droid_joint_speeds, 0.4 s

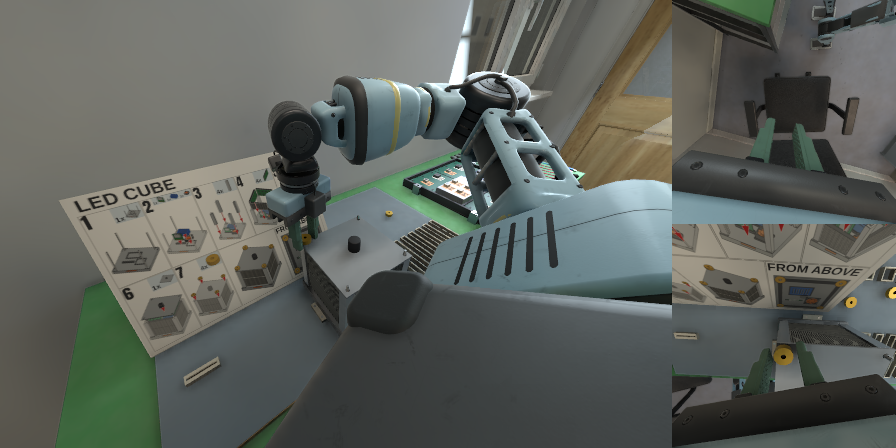R joints -19 116 59 122 107 -86 -124, 422 -314 974, 0 0 -100, -6 -100 0, 33. L joints 151 78 -85 122 116 -116 126, 346 381 1083, 0 0 -100, -97 25 0, 26. Torso joints 363. Base. Head -55 38. Camera 179 -71 1276, 45 -65 -62, -82 -57 0

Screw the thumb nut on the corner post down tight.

[-0.11, -0.03, 0.13, 0.01, -0.04, -0.05, -1.43, 1.00, 0.00, 0.00, 0.00, 0.00, 0.00, 0.00, 0.00, 0.77, 0.002, 0.000, 0.000, 0.000, 0.00, 0.00]
